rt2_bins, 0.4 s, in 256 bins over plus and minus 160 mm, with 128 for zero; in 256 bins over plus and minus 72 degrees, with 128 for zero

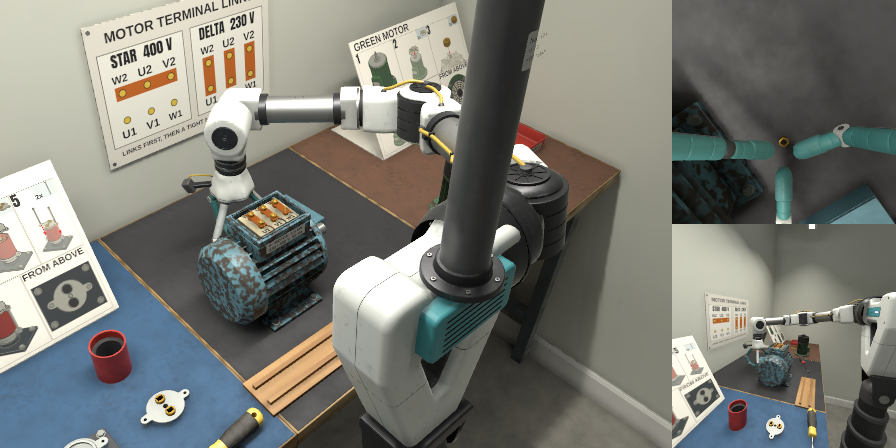R 592 -119 14, -1 0 -100, 50 -86 -1, 19, tips 0 -16 167, 14 8 167, -14 8 167. Base. Camera -266 443 947, 54 -54 -65, -67 -74 5

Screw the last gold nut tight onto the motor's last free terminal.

0 129 127 117 127 127 127 227 128 128 128 128 128 128 128 128 128 128 128 128
